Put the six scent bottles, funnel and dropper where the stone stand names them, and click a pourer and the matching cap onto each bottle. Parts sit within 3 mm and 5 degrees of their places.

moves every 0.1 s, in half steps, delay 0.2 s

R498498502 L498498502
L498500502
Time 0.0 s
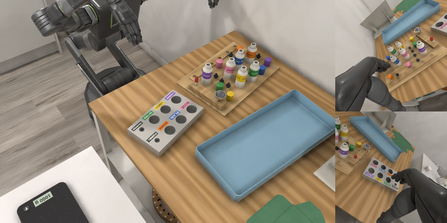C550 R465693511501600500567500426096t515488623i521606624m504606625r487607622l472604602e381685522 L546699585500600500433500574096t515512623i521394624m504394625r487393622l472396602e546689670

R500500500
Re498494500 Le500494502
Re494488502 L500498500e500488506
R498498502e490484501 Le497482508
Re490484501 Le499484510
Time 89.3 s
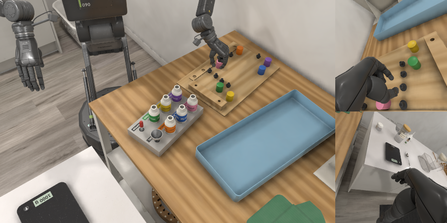C550 R390692451501600500520500402096t515488623i521606624m504606625r487607622l472604602e314649512 L563751527500600500411500545009t515471624i515436625m506456574r490460566l479461559e553674611

hold
hold
hold
hold
L496498498
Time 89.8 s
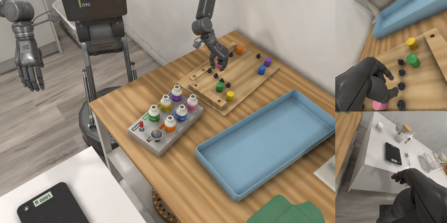C550 R390693451501600500520500402096t515488623i521606624m504606625r487607622l472604602e314649512 L563754527500600500411500545009t515471624i515436625m506456574r490460566l479461559e553675611

L494498498
hold
hold
hold
L500514500
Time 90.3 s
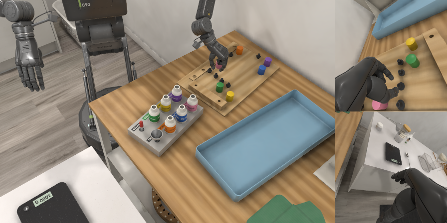C550 R390693451501600500520500402096t515488623i521606624m504606625r487607622l472604602e314649512 L563754527500600500411500545009t515471624i515436625m506456574r490460566l479461559e553675610

L500530500
L500540500
L500534500t500497500i500501500
L498524500t500495500i500503500
L498514500
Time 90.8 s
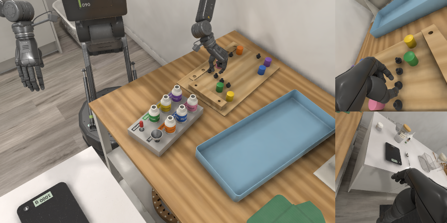C550 R390693451501600500520500402096t515488623i521606624m504606625r487607622l472604602e314649512 L563759527500600500411500545009t515471624i515436625m506456574r490460566l479461559e554676608

L498506500t500496500i501503500
Lt500496500i501504500
Lt499496500
Lt500498500i500502500
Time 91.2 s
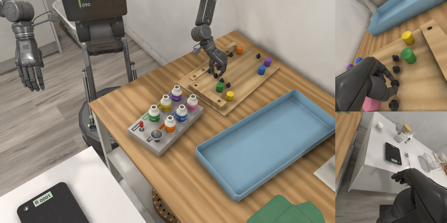C550 R390693451501600500520500402096t515488623i521606624m504606625r487607622l472604602e314649512 L563763527500600500411500545003t515466624i516438625m506457574r490460566l479461559e554677607

Lt500497499i500503499m500500499r500500499
L498494500t501494498i500505498m500500497r500500497l500500498
L496470498l501500497
L491444491t501493498i501506498m500500497r500500497
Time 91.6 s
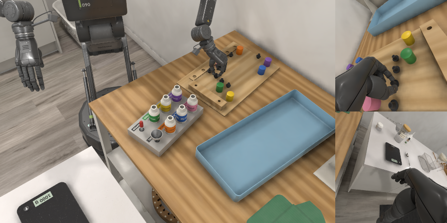C550 R390693451501600500520500402096t515488623i521606624m504606625r487607622l472604602e314649512 L563763527500600500411500545001t515464625i516440625m506456574r490460565l479461559e554677607

L470422472500502500500m500500497r500500497l501499497
L445420450500506500500m500500497r500500497
L427424431500510500500m500500497r500500497l500500498
L421436424500514500500m500500497r500499498l500499498e507506432
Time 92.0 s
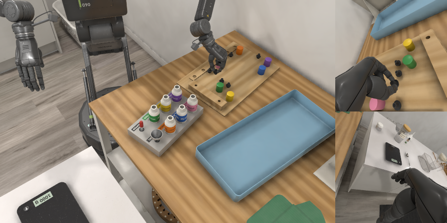C550 R390692451501600500520500402096t515488623i521606624m504606625r487607622l472604602e314649512 L560752524500600500411500546000t515463624i516440625m507456570r490460562l479460555e554676608

L417448420500520500500
L413452418500524500500
L411458418500528500500m500500499r499499499
L411458418498530500500
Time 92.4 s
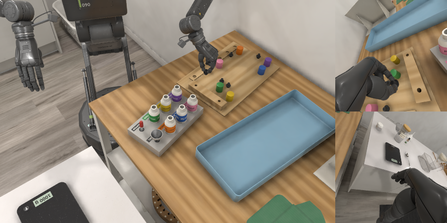C550 R390693451501600500520500402096t515488623i521606624m504606625r487607622l472604602e314649512 L545741509501600500417501555000t515463624i516440625m507456567r490459559l479459553e554677597

L413462418498534500500
L413462418498534500500e482494415
L413464418498536498500e478490414
L412464416498534498500
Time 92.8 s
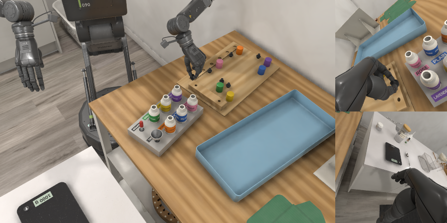C550 R390693451501600500520500402096t515488623i521606624m504606625r487607622l472604602e314649512 L528733493501600499430501571000t515463624i516440625m507456566r490458559l479459553e553678580

L411468418498534500500
L411468418498530500500
L411470418498526500500
L409474418498522500500e446490410
